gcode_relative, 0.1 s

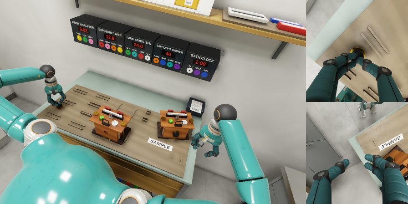R 430 -347 227, 0 0 -100, 28 96 0, 36, tips 0 -27 146, 12 26 147, -12 26 147. L 329 534 55, -2 1 -100, 84 -55 -2, 2, tips 0 9 145, 12 -10 146, -12 -9 146. Base. Camera -36 -280 823, 67 30 -68, 51 -85 13

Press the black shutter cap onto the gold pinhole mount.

T1 G91 G1 X0.0 Y0.0 Z0.0 A0.0 B0.0 C0.0 S36.3
T2 G91 G1 X0.0 Y0.1 Z-4.0 A0.0 B0.0 C0.0 S3.6
